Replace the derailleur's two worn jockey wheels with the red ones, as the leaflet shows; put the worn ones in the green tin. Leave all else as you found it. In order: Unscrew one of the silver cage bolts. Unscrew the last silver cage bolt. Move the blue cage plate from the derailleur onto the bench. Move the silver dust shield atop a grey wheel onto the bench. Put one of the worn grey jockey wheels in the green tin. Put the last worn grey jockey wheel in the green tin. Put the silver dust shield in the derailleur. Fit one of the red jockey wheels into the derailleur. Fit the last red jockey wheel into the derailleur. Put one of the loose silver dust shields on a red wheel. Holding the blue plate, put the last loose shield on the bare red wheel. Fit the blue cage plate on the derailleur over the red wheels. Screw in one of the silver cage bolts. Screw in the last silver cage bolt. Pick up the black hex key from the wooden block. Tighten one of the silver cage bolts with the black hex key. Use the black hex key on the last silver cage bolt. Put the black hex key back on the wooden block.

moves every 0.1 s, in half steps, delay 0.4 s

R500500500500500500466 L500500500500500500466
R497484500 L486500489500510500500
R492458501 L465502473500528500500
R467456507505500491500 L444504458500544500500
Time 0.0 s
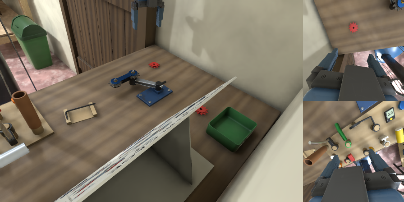C543 R388577321500600500409500459094e319525361 L497577446500600500409500459094e418530438

R432474515511500476500 L427506445500558500500
R408488516514500466500 L419506438500564500500
R400492517516498464500 L417504434500566500500
R400492520514498466500 L418506436499566502500
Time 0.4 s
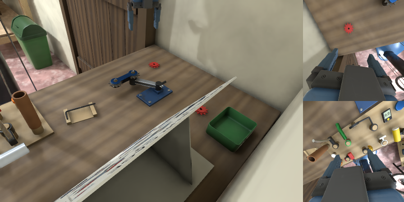C543 R386571321503600501409503459070e316527361 L490578440500600500402500478083e411534435

R403494520516500467500 L420510437499566502500
R404494521516500467500 L422510438499564502500
R404492521514498466500 L422510438499564502500
R405490520514498466500 L422508438500566500500
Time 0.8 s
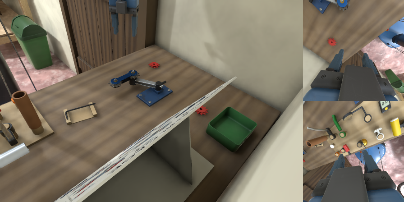C543 R364568325529595511414531460060e292539370 L472579426501600500404500528060e395541431

R405490520514500466500 L420506437500566500500
R418492517514500470500 L420508437499564502500
R440494511509500479500 L420508437499564502500
R467498507504498488500 L421510435499566502500
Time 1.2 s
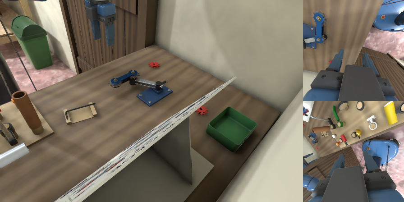C543 R344566330553582521426557465060e274544383 L454581412500600500430500572060e379544431

R488500503 L423510436499566502500
R499500502503500500500 L423508436499566502500
L421508435499564502500
L421508435499564502500
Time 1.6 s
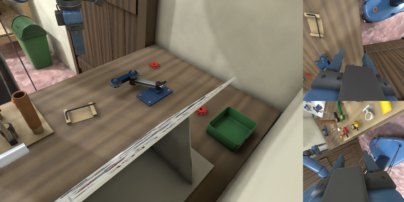C543 R330564333566570526437571468060e270544391 L436583398500600500474500597060e367544434

L420508437499566502500
L418508436499566502500
L420508434499564502500
L422508434499564502500
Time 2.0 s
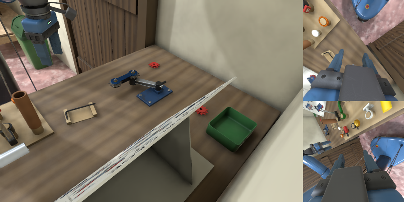C543 R330565333566570527437572469060e270544391 L418585384500600501525499597060e363544439

L424508435499564502500
L434506445499554502500
L451504459499538502500
L471502475499522502500
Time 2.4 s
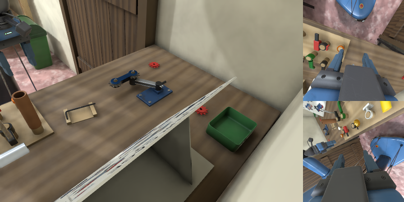C543 R330565333566570527437572469060e270544391 L400587370500600501569499573060e366544440

L490502490499508502500
L500500497
hold
hold
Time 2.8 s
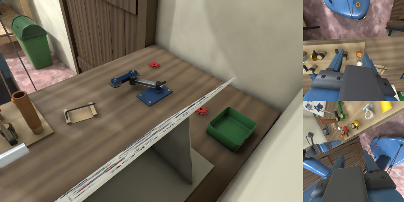C543 R329565333566570527437572469060e270544391 L389588361501600501588499547060e368544437

B502503502
B506510507
B512519513
B517528519
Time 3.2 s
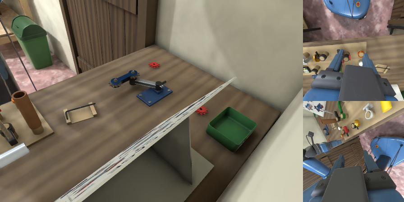C543 R330565333566570527437572469060e270544391 L389588361500600500588500547060e368544437

B522537525
B526544529
B530549533
R502500501 B531553536
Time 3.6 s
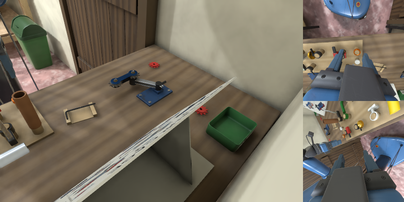C543 R341564333566569530439572467060e280544389 L399587363501600500586499551060e377544438

B532555538
B532556538
B532554537
B530551535
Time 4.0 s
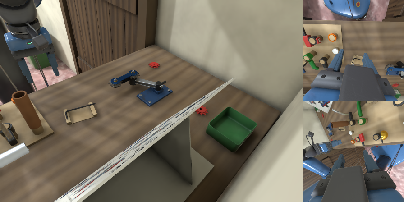C543 R377565333562570536442572461060e310544383 L431588369500600500581500559060e401544442

B528546532
B524540527
B519532522
B514524516
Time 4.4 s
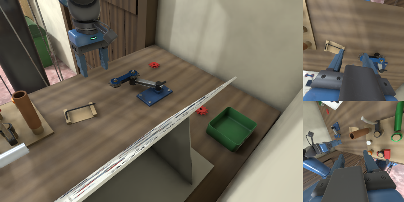C543 R415565339557570543447572455060e343544381 L466588381500600500573500568060e426544449

B509514510
hold
hold
hold
